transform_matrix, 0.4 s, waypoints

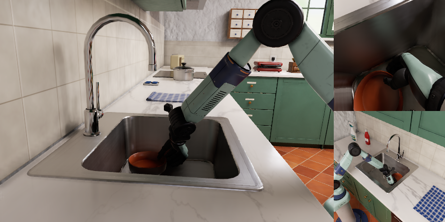R 564 -326 775, 64 -21 -74, -63 -70 -35, 23, tips 15 28 124, 21 65 125, 4 67 125, -13 64 122, -28 65 110. Camera 483 562 1187, 8 -96 -25, -100 -9 2
matrix: 0.445 -0.628 0.638 0.564 -0.687 -0.697 -0.207 -0.326 0.574 -0.346 -0.742 0.775; gripper: 0.023; thumb: 0.015 0.028 0.124; index: 0.021 0.065 0.125; middle: 0.004 0.067 0.125; ring: -0.013 0.064 0.122; little: -0.028 0.065 0.110

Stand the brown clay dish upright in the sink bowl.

matrix: 0.445 -0.628 0.638 0.564 -0.687 -0.697 -0.207 -0.325 0.575 -0.347 -0.741 0.783; gripper: 0.042; thumb: 0.015 0.016 0.124; index: 0.021 0.078 0.125; middle: 0.004 0.078 0.125; ring: -0.013 0.078 0.122; little: -0.027 0.080 0.110
